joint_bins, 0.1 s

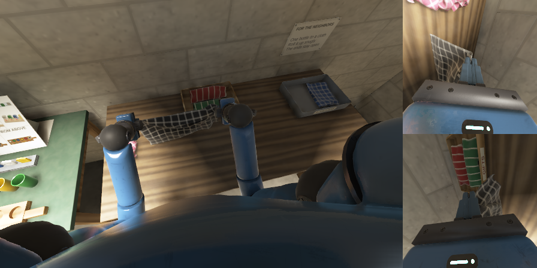R joints -7 -2 139 -4 -93 -86, 505 -182 276, 70 1 -71, -71 -1 -70, 3. L joints -7 -2 140 -5 -94 -85, 499 186 285, 71 1 -71, 71 1 71, 3. Torso joints 748. Base. Camera 94 -13 836, 47 -9 -88, -19 -98 0

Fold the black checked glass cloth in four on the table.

128 128 121 129 132 127 10 128 126 123 128 132 130 10 128 128 128 128
